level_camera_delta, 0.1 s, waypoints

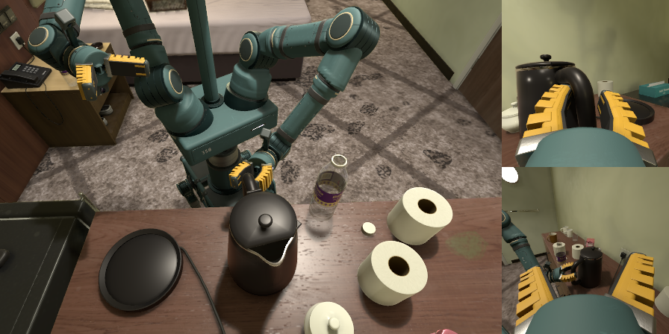R -248 292 444, 86 7 -51, -49 -19 -85, 87. L -22 527 369, -43 -29 -85, -90 23 37, 40. Camera 1622, -2 78 62, 100 2 0

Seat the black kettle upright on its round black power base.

R500500500 L495500488500500500499
